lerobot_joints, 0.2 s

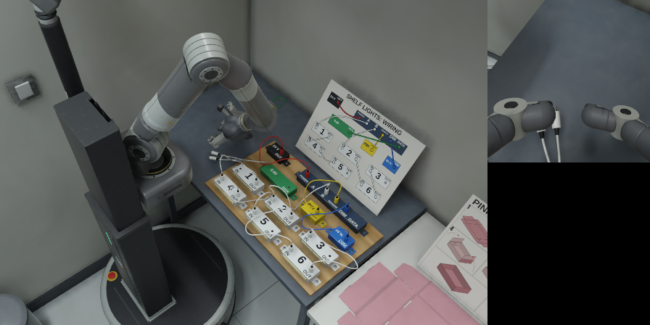R joints 55 27 35 134 7 64 -81, 347 44 939, -22 68 -70, 92 38 8, 22, tips 0 -24 157, 30 125 157, 0 22 160, -30 124 157. Torso joints 753. Base. Camera -321 -952 2187, 40 50 -76, 78 -63 0
{"j1.pos": 54.7, "j2.pos": 27.4, "j3.pos": 34.9, "j4.pos": 134.3, "j5.pos": 7.1, "j6.pos": 64.5, "j7.pos": -80.6, "grip.pos": 15, "thumb_x.pos": 0.0, "thumb_y.pos": -24.0, "thumb_z.pos": 157.5, "index_x.pos": 30.3, "index_y.pos": 124.6, "index_z.pos": 156.7, "middle_x.pos": 0.0, "middle_y.pos": 21.7, "middle_z.pos": 159.9, "ring_x.pos": -30.3, "ring_y.pos": 124.4, "ring_z.pos": 157.0, "t1.pos": 752.7, "forward.pos": 0.0, "left.pos": 0.0, "turn_left.pos": 0.0}

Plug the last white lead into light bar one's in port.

{"j1.pos": 56.8, "j2.pos": 29.3, "j3.pos": 36.0, "j4.pos": 135.5, "j5.pos": 3.7, "j6.pos": 60.8, "j7.pos": -85.6, "grip.pos": 15, "thumb_x.pos": 0.0, "thumb_y.pos": -24.1, "thumb_z.pos": 157.4, "index_x.pos": 30.3, "index_y.pos": 124.8, "index_z.pos": 156.5, "middle_x.pos": 0.0, "middle_y.pos": 21.8, "middle_z.pos": 159.8, "ring_x.pos": -30.3, "ring_y.pos": 124.3, "ring_z.pos": 157.2, "t1.pos": 752.6, "forward.pos": 0.0, "left.pos": 0.0, "turn_left.pos": 0.0}
